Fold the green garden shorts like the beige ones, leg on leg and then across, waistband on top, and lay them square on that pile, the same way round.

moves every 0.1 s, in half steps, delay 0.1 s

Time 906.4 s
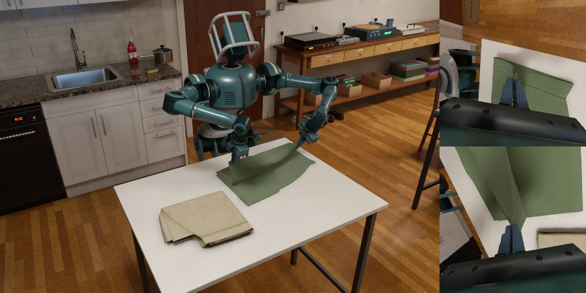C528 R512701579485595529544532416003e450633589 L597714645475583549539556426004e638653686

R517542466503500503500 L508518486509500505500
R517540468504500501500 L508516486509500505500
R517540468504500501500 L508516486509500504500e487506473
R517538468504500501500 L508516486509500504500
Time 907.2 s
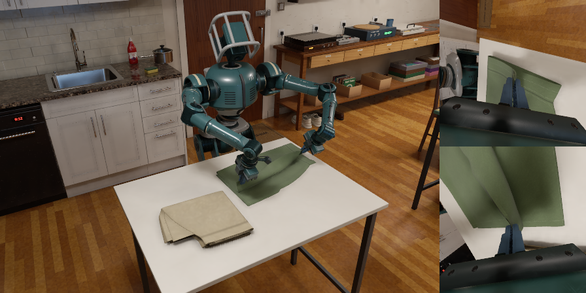C528 R519717565482592535543539418003e468646587 L601722638469574559535567434004e633658675

R514524475 L507512488505500504500
R513520477501500503500 L507510488
R512516479 L506510489504500501500
R508514484502500501500 L505508491504500501500
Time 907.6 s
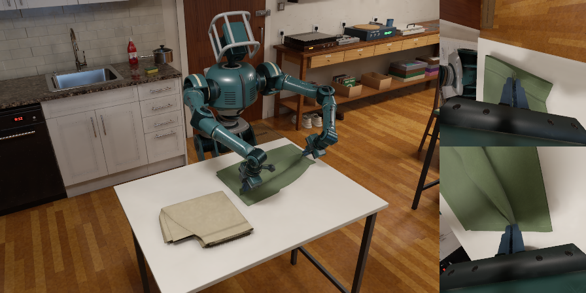C528 R522722559481591536542541419003e478652588 L602724636468572561533569436004e630661672

R504508491502500501500
hold
R500500500 L500500500
hold
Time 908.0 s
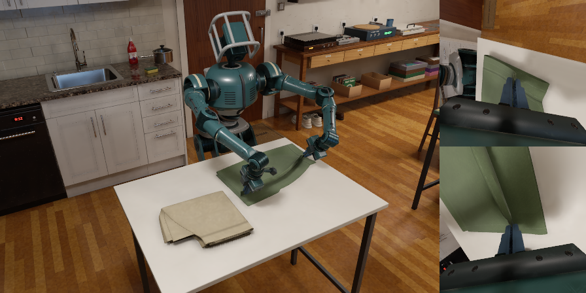C528 R523724558481591537542542420003e483655589 L603725635467571562533570437004e629662670

hold
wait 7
R501500498 L501500496
R501502496502500501500 L502500494502500501500
R502504494 L505502493
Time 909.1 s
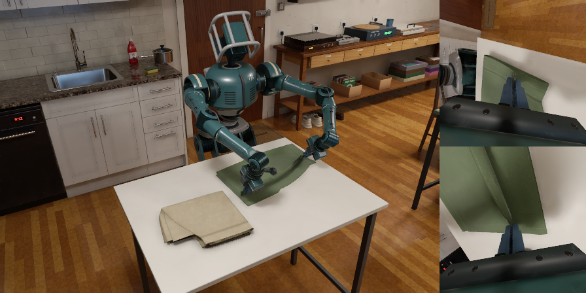C528 R523724557481591537542542419003e483655589 L603725635467571562533570437004e629662670

R500504494 L505502491502500501500
R500504494501500503500 L506502489502500501500
R501504492 L504502489
R502504494502498501500 L505504491502500501500
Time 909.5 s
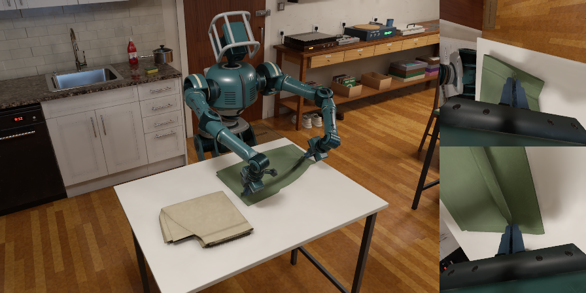C528 R524725556480590538542543420003e487657590 L604725633467570563533571438004e627662668

R501502496 L504502495
L501500496
L501500498
R500500500
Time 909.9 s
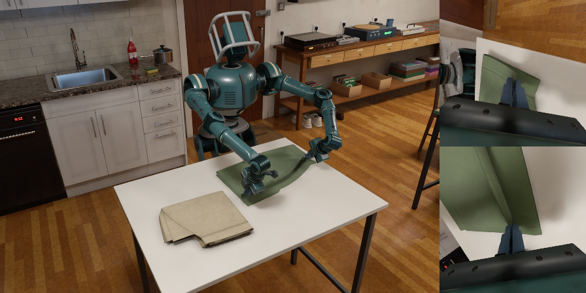C528 R524725555480590539542544421003e490658592 L605726631467570564532572438004e626663666

hold
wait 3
R501500498500500500510 L501498498500500500510
R501498496498500499514 L501496496500500500512
R502498494 L501496496
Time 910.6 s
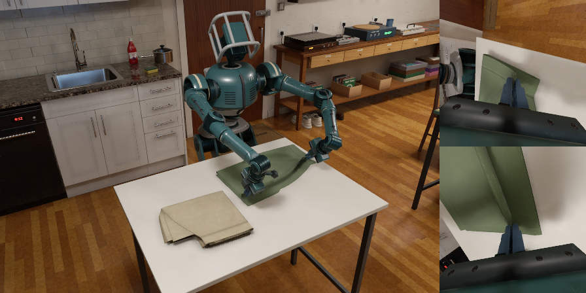C528 R524725555480590539542544421003e491659592 L605726631467570563533572438004e626663666

R500498494498502499513 L501496496500500500510
R501500496 L501496496
R502498494498500499508 L501496496498500499509
R504498495 L503496497
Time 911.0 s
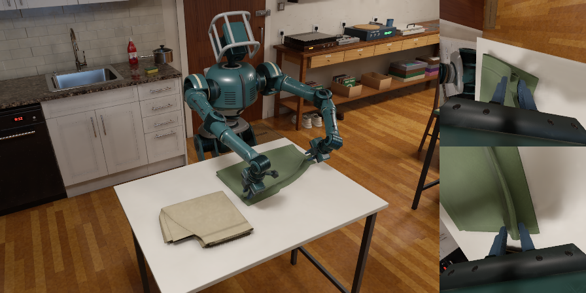C528 R524725554480591538542542420025e491659592 L605725630467570563533572438024e626663666

R502496494498500499500 L503496497
R501498496498500499500 L501494496
R503494493494500498511 L502492494496500499511
R511482483489500494500 L509482482489500494500
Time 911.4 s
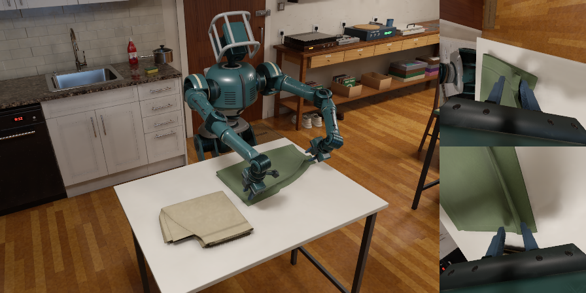C528 R525724553481591536542541419033e492659593 L606724630467570563533571438033e626662666

R517468472484500492505 L513468471483500489505
R515460472478500490500 L511460472475500486500e518458515
R513456482479498488500 L504458478472500485500e524454522
R512454492479494488500e444442485 L496456483472496485500
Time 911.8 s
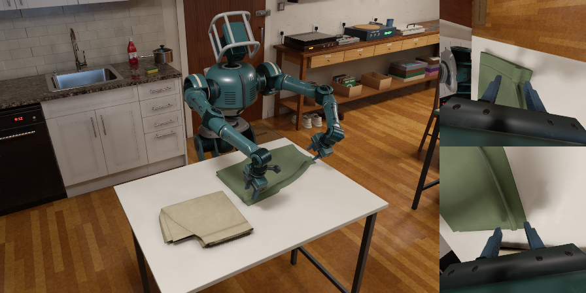C528 R528719548486596526544529415047e487652590 L608718625472579554537561430047e628656667

R513456501481488488500 L488456487474490484500
R515458506483482489500 L483458489477486483500
R517462511485478488503 L476462489479482481503
R518464515487476489500 L472464489481480482500
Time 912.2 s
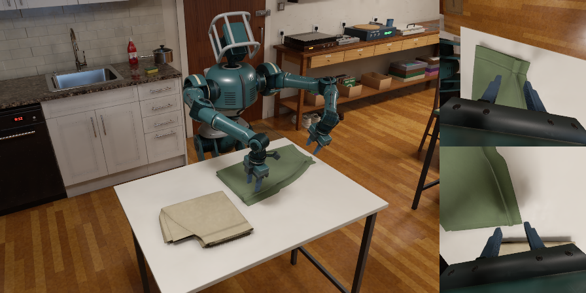C528 R530709548493599511553513416047e476641588 L606709622481591536548541422047e632648674

R515468516490476492500 L472468494483480483500
R513474516491478495500 L474474496486482486500
R511480515493480495500 L477480498489486489500
R507490509 L485490499493492495500
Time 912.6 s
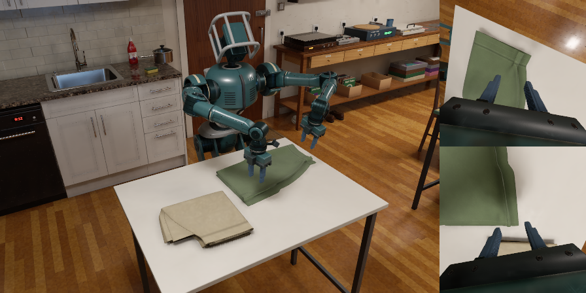C528 R534702551498600501568502426050e471635588 L600702620489597522563524426050e634643677

L494496498498496499500
L500500500
hold
hold
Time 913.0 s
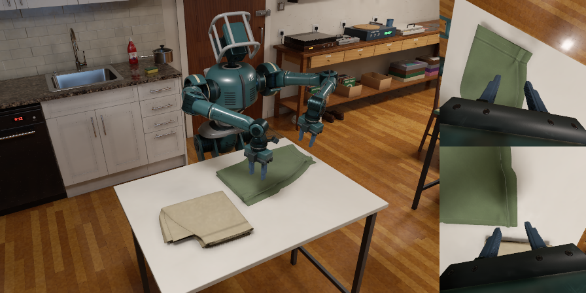C528 R535701552499600500571500430050e470634588 L598701620490598518567520429050e634642677

hold
R499500504500492500503 L502502505499494497497
R499502508500486500507 L503502510497488497495
R500502511500482500500 L504502512495484496500
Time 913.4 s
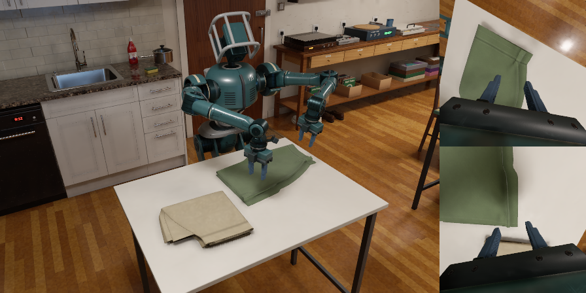C528 R534701553499600500574500432056e470634588 L598701620491598518569519430045e634642677

R500502511500480500505 L503502514495480496497
R498504510500476500500 L505504515494476493500
R499506513501472498505 L504506517494474493497e512494526
R499510515503470499500 L506508517493472495500e510492525
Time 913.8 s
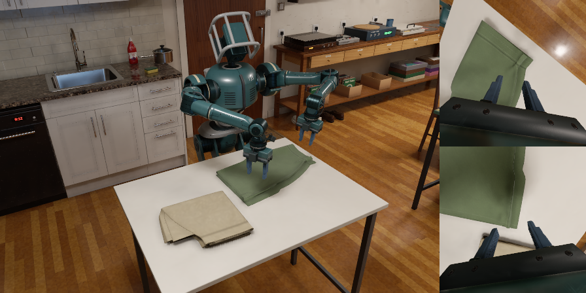C528 R534702555500600500584500445066e468634588 L599702624492599512580513442039e637642682

R499512515502468501506 L506512517494470493496
R499514515500468500500 L506514519494468493500
R499514515500466500505 L506516519496468494497
R498518516500466500500 L506518519495468496500
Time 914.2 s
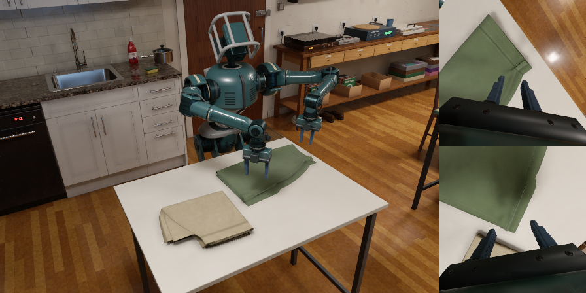C528 R534704558500600500594500467077e467635588 L600704628495600506592507461032e639641688

R501520515500464500505 L504520517495468496496
R501522515500464500500 L503522514496466494500
R499524515500464500504 L505524515496466494497
R498526512500464500500 L503526514497466497500
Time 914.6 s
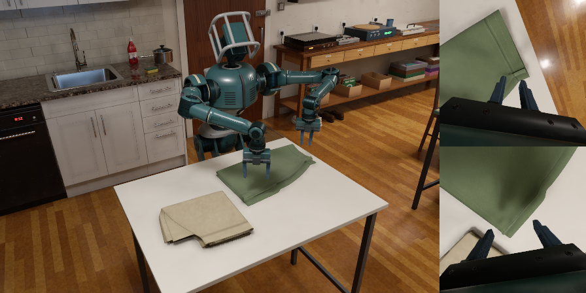C528 R534709562500600500600500493086e465637587 L601709631498600502599502485025e640643692

R499524513500464500503 L504526512499466497497
R499524513500464500500e498506499 L503526510499466497500
R498526510500464500503e503504499 L501524509498468499500
R499526508502466501500e503510499 L501526509498470499500
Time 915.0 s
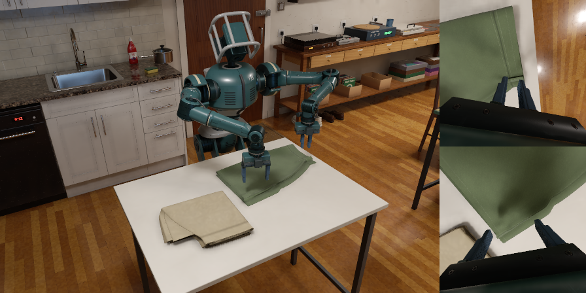C528 R534714564500600500598500521093e465640587 L602714634500600501599500510022e641645694

R500526511502468501500 L502530507498472499496
R499528508500472500500 L500532504498474499500
R500530506500472500503 L500532504500474500500
R500530506500476500500 L499530502500478500500
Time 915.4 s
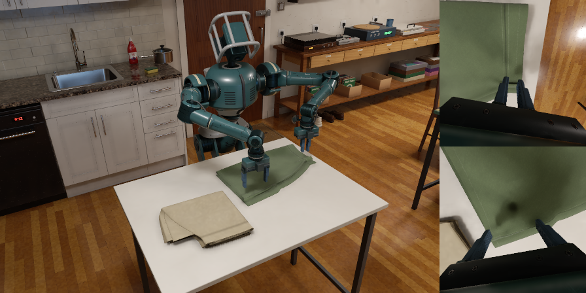C528 R534720566499600500590501543096e465642587 L602721635500600500595500531018e642648695

R500526506501478498500 L499530502500480500497e500506496
R499524504500480500500 L499526502500482500500
R499520502500484500500 L500520500499486502500
L500512500
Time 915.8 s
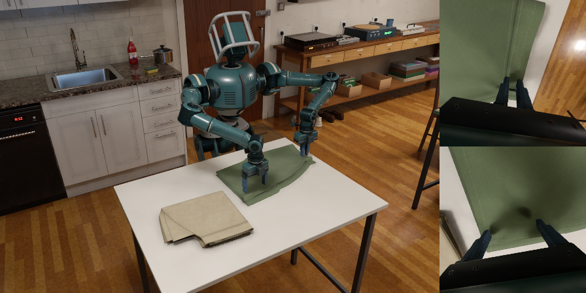C528 R533726567500600500582500557096e465646586 L602727636500600500590500545015e641650694

R499504502500498500500 L502504501500498500500
L500500500
hold
R501500498
R501502496 L501504498
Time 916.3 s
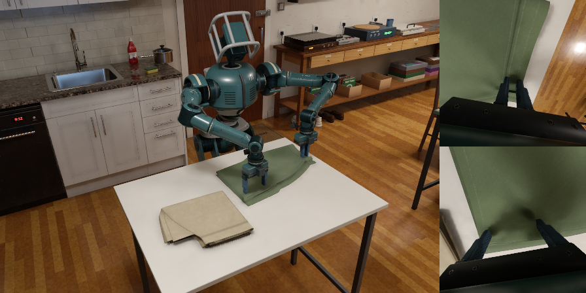C528 R533727567500600500581500559096e465646586 L602728636500600500589500546015e641651694

R505504493 L502506494
R507508492 L504508491
R509508488 L505508487
R509504486 L508504486
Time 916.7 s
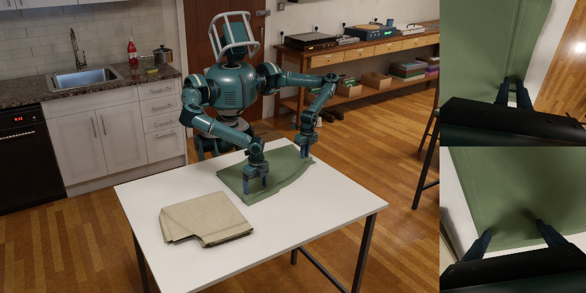C528 R534728566500600500581500559096e467647586 L602729635500600500589500546015e641651694

R510500485 L508500486
R511500483 L508500484
R511500483 L509500482
R513500483 L509500482
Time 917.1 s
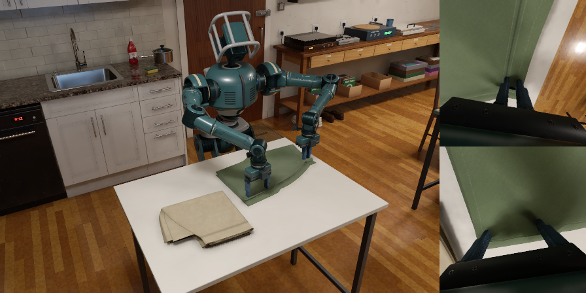C528 R536728563500600500581500559096e470648587 L604729631500600500589500546015e641651692

R513500483 L508500484
R513500483 L508500484
R510500485 L508500484
R509500488 L508500486
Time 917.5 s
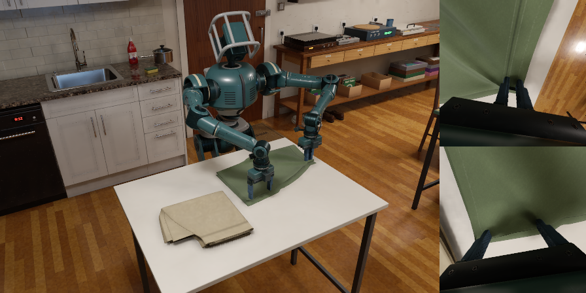C528 R539728559500600500581500559096e473650587 L606729628500600500589500546015e640652690

R505500491 L506500489
R502500494
R501500496
hold
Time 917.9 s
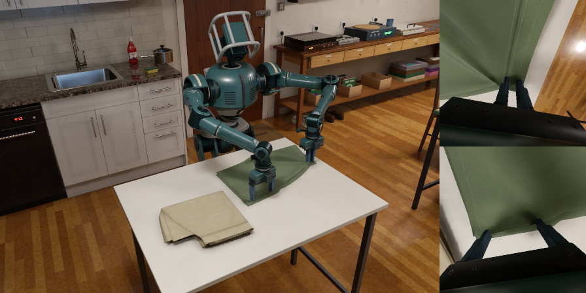C528 R540728557500600500581500559096e475650587 L607729625500600500589500546015e639652688

hold
R503494497 L500486500500498500500
R505488491500502500500 L500472500
R507480492 L500464500
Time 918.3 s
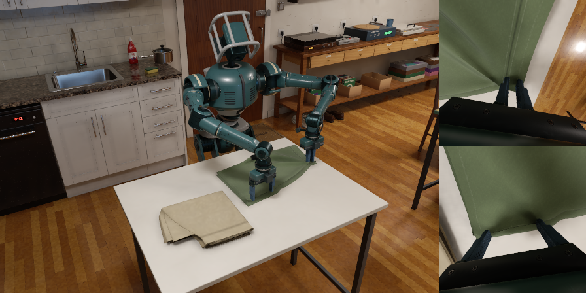C528 R541728557500600500581500559096e476650587 L607728626500600500588500547015e640651689

R508478497e504494500 L496464500500500500505e501478503
R507470498 L483462500
R504464501500502500493 L470462501500500500508
R507458505499504497500e496468500 L452462503
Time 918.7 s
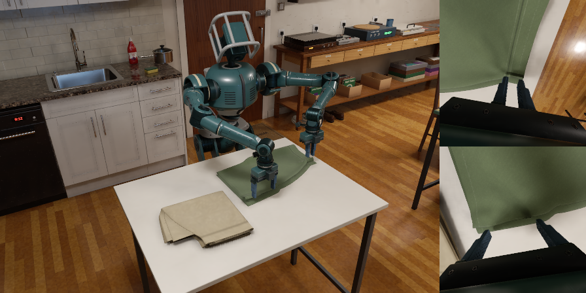C528 R542723556500600500581500558096e477649588 L606720626500600500588500547020e640648689

R508460507500504500491e497472503 L437464504500500500506
R510468508500504500500e504482501 L430472503
R513478511500504500494 L426482502500500500505
R515488516500504500500 L428490505
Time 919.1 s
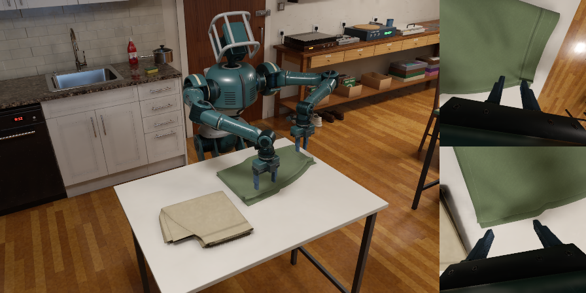C528 R544714557500600500583500556083e477644588 L593713626500600500588500547033e638644684

R517494523500504500494 L427496506500500500504
R519496529 L424498508
R520496533500504500494 L422498509499498502504e469494452
R522496538 L422496509
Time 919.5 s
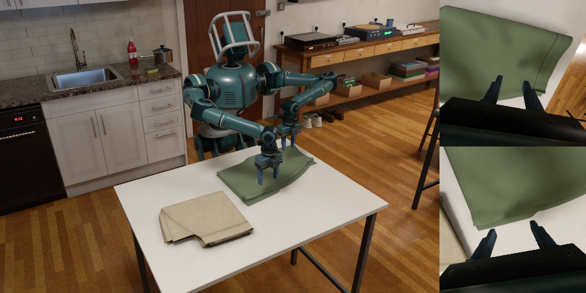C528 R547713562500600500585500553071e478642588 L577711627501600500588500547042e633644674

R523496541500504500495 L422498507
R523498541500504500500 L425498506
R524500539500504500497 L426500502500498500504
R521500534 L434500499
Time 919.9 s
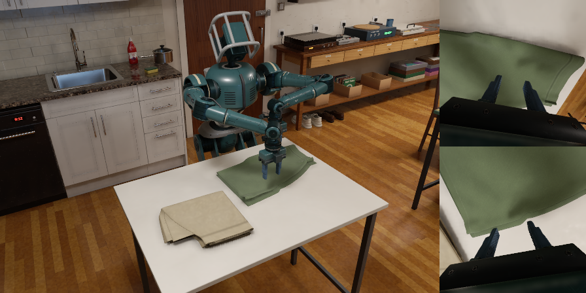C528 R552712570500600499586500551060e481641589 L560711628500600500588500548046e625643663

R521500529500502500500 L438500494
R519506524 L445506492e460498465
R519512522501502498497e518500505 L452516490
R516518519e516500504 L457522488
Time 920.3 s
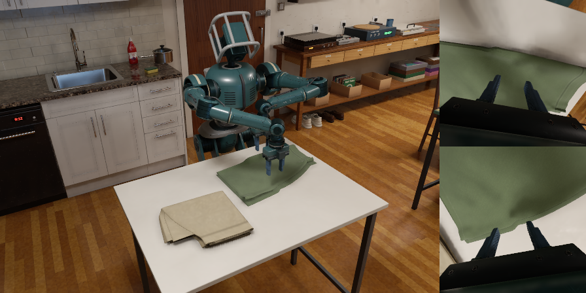C528 R557712577500600499587500549057e484641590 L547711627500600500587500549050e615643654

R513522516500502500500e514508503 L461526490499500502503
R510526512 L469528492
R512518509500502500500 L476522491
R507510505 L485512494
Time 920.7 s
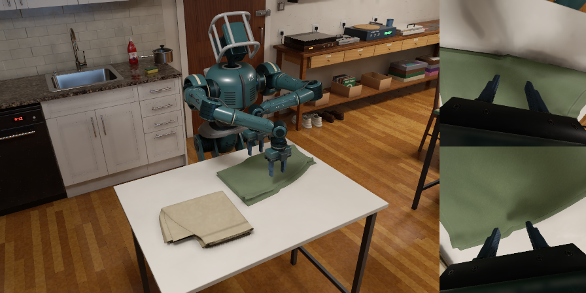C528 R560717581500600500588500548054e487642591 L539717625500600500587500549053e607646648

hold
hold
hold
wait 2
R500506500 L500508500
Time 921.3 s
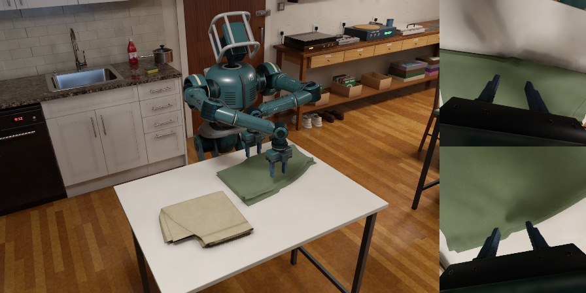C528 R560718581500600500588500548054e488643591 L537718624500600499587500549053e606647647

R499516502 L499518502
R499524502 L499526502
R499526502502500501500 L499528502502502501500
R500526500 L499530502
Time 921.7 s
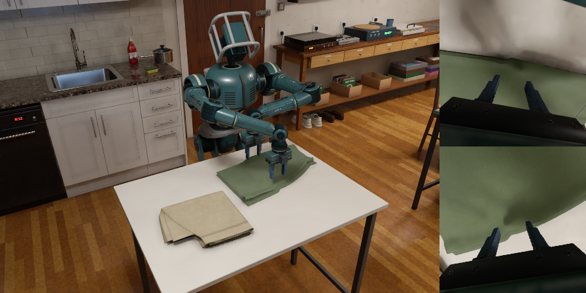C528 R560721581500600500588500548054e488645591 L537722624500600500587500549053e605649647

R498528499 L499530502
R497524501 L499526502
R499518502 L498520499
R500510500
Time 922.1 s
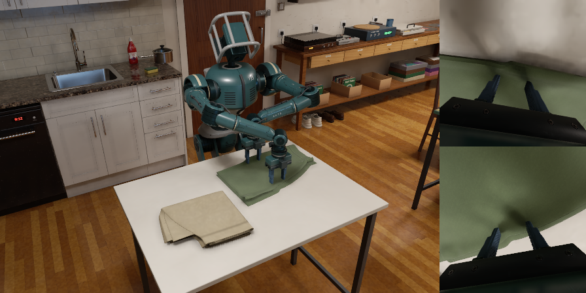C528 R560727581500600500588500548054e489648591 L537728625500600500588500548053e605653647

R500504500
L500500500
hold
hold
R500504500 L500502500
